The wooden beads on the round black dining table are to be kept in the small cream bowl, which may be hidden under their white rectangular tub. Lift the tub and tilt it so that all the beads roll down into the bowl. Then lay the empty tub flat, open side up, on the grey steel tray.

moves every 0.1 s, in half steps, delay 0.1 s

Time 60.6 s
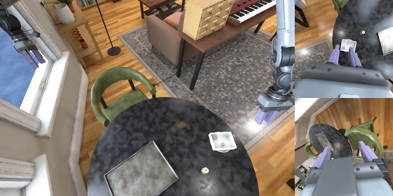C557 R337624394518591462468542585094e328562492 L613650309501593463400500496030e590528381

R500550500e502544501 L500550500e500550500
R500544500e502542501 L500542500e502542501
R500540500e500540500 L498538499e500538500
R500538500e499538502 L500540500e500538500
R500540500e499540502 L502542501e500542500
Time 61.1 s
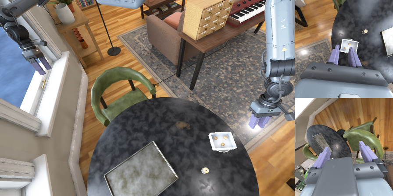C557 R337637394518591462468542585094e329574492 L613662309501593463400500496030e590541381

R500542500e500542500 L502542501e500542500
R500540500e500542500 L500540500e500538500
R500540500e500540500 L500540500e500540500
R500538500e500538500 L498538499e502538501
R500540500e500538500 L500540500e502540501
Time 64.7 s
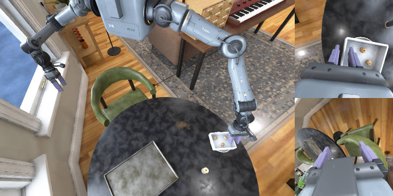C557 R337677394518591462468542585094e329615492 L614723307502593463400500495030e587606382

hold
hold
hold
hold
hold
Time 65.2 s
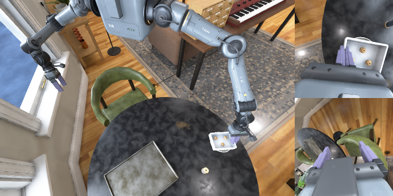C557 R337677394518591462468542585094e329615492 L614723307502593463400500495004e587606382

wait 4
L502500501
hold
hold
hold
L502488501
L506474505
L520468518
L536472532
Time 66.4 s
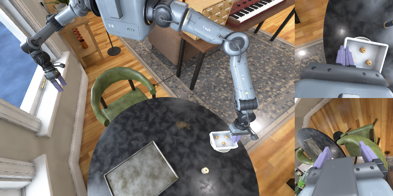C557 R337677394518591462468542585094e329615492 L615719308502593463400500495004e588602382

L550484546
L557494554
L552500550
L542502538
L524502520
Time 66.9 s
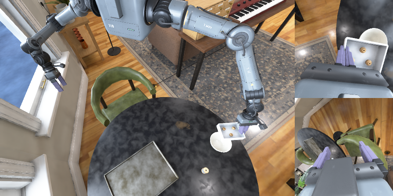C557 R337677394518591462468542585094e329615492 L629717320502593463400500495004e591595385

hold
hold
hold
L502494496506506496500
L507486490513510490500
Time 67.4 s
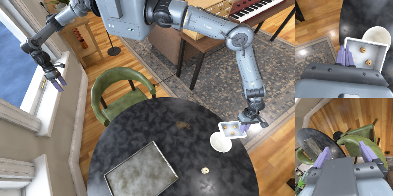C557 R337677394518591462468542585094e329615492 L630717322502593463400501496004e591596385

L509480480518514484500
L508478477522518481500
L505478478522518479500
L502478477523518477500
L498478475524520476500
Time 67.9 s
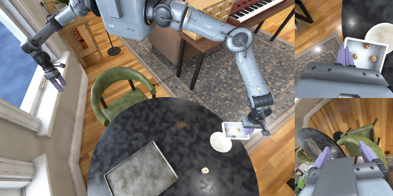C557 R337677394518591462468542585094e329615492 L633711316514597479402517513004e589597382

L496480474521520477500
L494480473520518476500
L493480473520518474500
L489480471519520473500
L487482470517520472500
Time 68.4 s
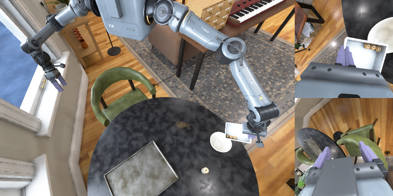C557 R337677394518591462468542585094e329615492 L631705309534594494413534536004e581604373

L486482472515518472500
L483482470515518472500
L480482471513520471500
L477482472513520471500
L476482476511518470500
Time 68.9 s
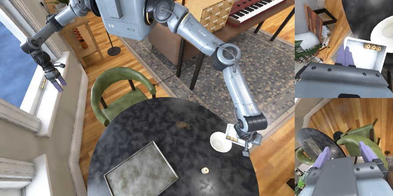C557 R337677394518591462468542585094e329615492 L626700301558581497434549557004e575606366

L474486475509518471500
L471488476509520471500
L468490479508520468500
L466492483506520468500
L463496484505520469500
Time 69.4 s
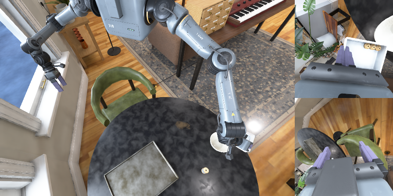C557 R337677394518591462468542585094e329615492 L618697295579561491462559571004e570609363

L463498484505518469500
L463498486503518469500
L460500491501520468500
L459502495499520469500
L456504496499520469500
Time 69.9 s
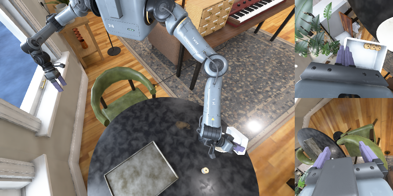C557 R337677394518591462468542585094e329615492 L608696291590536476495564577004e564614361

L455506498499520469500
L453508501497518468500
L454508506495518467500
L453510507494520469500
L457512509493520471500
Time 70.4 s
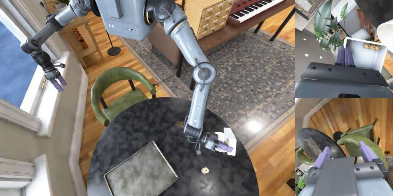C557 R337677394518591462468542585094e329615492 L595698291591507458529563572004e556622360

L464512512494516473500
L469510510495514478500
L477506507495512482500
L486504507497508488500
L494502504
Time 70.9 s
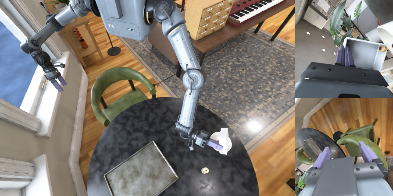C557 R337677394518591462468542585094e329615492 L586701294583485446552558563004e547631361

L497502501499500497500
hold
hold
hold
hold
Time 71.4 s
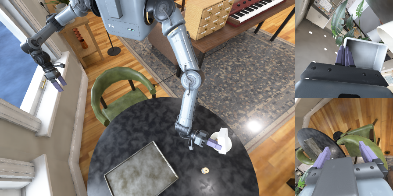C557 R337677394518591462468542585094e329615492 L585701294582483446553557563004e546633361

hold
L497488501497496507500
L494476499493492515500
L488462497490490522500
L479454497487488529500
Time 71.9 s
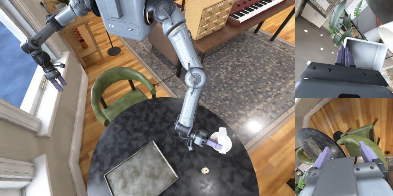C557 R337677394518591462468542585094e329615492 L584698294586488450546563563004e549630361

L474454495486486531500
L472460494485484528500
L468474492485484528500
L468488494487486529500
L466498493486486531500
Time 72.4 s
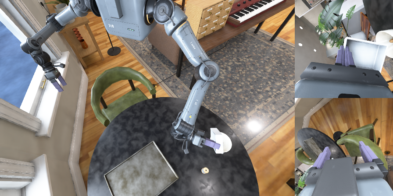C557 R337677394518591462468542585094e329615492 L576688293592509462515581557004e561626365

L462508492486486531500
L458518492487486529500
L458522492487486529500
L456524491484486530500
L454524490484486530500
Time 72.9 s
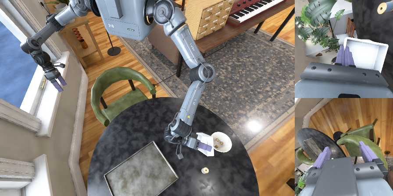C557 R337677394518591462468542585094e329615492 L565691291591532473483587546004e557632368

L452524490486486531500
L452522490486488531500
L452520490486488531500
L450518489486486531500
L447516487486486531500
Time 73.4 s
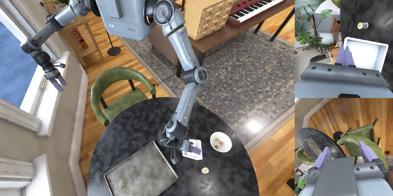C557 R337677394518591462468542585094e329615492 L552698288581555478452583529004e551637369

L445516486487486529500
L445516486487486529500
L445514486486486531500
L444516488486486531500
L442518487486486531500e478520510
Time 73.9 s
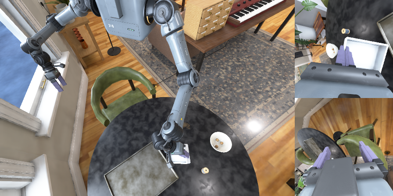C557 R337677394518591462468542585094e329615492 L536702284564574480426567510004e543642369

L441520485486486531500
L439522484486486531500
L439522484486486531500
L439524484486486531500
L439526484486486531500
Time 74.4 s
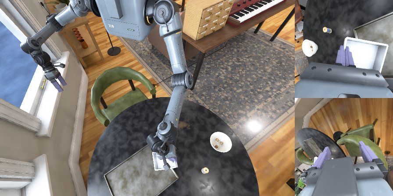C557 R337677394518591462468542585094e328615492 L519708280543587477410542491004e536646370

L437528483484486530500
L436528482484486530500
L437528485486488531500
L441532485486488531500
L449542486487488529500
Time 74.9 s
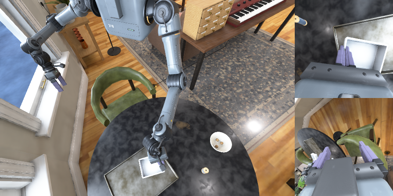C557 R337677394518591462468542585094e328615492 L502716275519593469404512475004e529649372

L467562492492492518500
L484578497
L495570498
L498552499
L502534501
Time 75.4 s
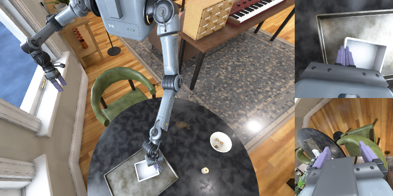C557 R337677394518591462468542585094e328615492 L495734273511593465405500470004e522648369

L502522501
L500510500
hold
L501502503
hold
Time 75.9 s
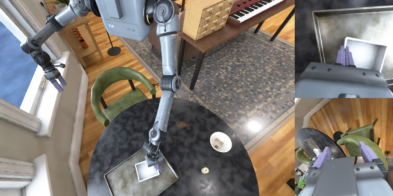C557 R337677394518591462468542585094e328615492 L495737273511593465405500470004e520647368

L501502503500500500531
hold
hold
hold
hold
